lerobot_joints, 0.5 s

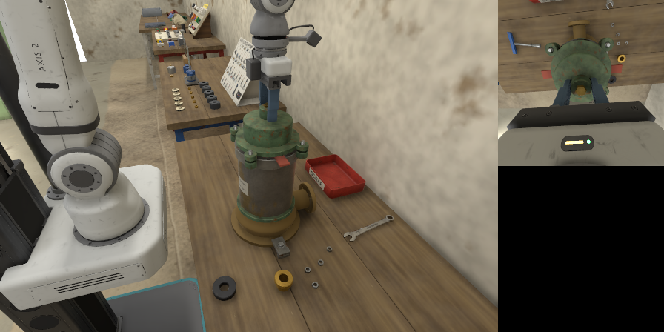R joints -1 -1 116 0 65 -2, 443 6 339, 0 1 -100, 4 -100 -1, 38. Torso joints 434. Base. Camera 260 -515 582, 21 79 -58, 96 -26 -2
{"j1.pos": -0.7, "j2.pos": -0.8, "j3.pos": 115.9, "j4.pos": 0.4, "j5.pos": 65.1, "j6.pos": -1.9, "grip.pos": 34, "t1.pos": 434.4, "forward.pos": 0.0, "left.pos": 0.0, "turn_left.pos": 0.0}

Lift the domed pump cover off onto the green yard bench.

{"j1.pos": -0.6, "j2.pos": -2.3, "j3.pos": 112.3, "j4.pos": 0.4, "j5.pos": 70.1, "j6.pos": -1.9, "grip.pos": 0, "t1.pos": 434.8, "forward.pos": 0.0, "left.pos": 0.0, "turn_left.pos": 0.0}
